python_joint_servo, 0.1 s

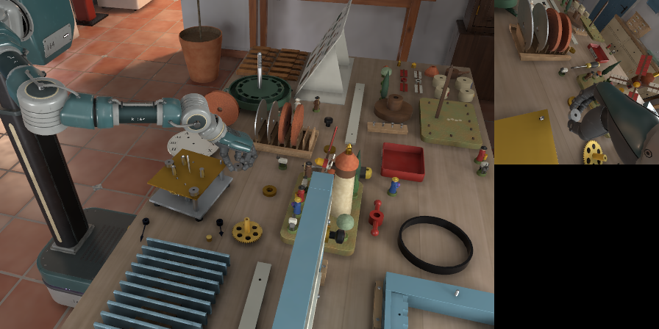R joints 75 37 -85 65 87 -45 -10, 699 -158 905, -1 -1 -100, 82 58 -1, 18, tips 15 32 124, 24 63 125, 6 65 125, -10 43 55, -22 41 51. Torso joints 731. Base. Camera 968 -1024 1622, -21 76 -62, 97 25 -2
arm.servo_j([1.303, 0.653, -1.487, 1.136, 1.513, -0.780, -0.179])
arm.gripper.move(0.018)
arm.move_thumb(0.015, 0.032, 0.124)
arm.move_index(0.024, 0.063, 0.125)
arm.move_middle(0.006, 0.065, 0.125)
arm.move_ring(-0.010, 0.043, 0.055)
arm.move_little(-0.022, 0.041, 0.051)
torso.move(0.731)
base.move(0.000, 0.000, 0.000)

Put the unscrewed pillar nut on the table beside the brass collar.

arm.servo_j([1.308, 0.579, -1.554, 1.042, 1.257, -0.729, 0.286])
arm.gripper.move(0.003)
arm.move_thumb(0.015, 0.042, 0.121)
arm.move_index(0.023, 0.058, 0.123)
arm.move_middle(0.007, 0.060, 0.122)
arm.move_ring(-0.010, 0.044, 0.055)
arm.move_little(-0.021, 0.041, 0.051)
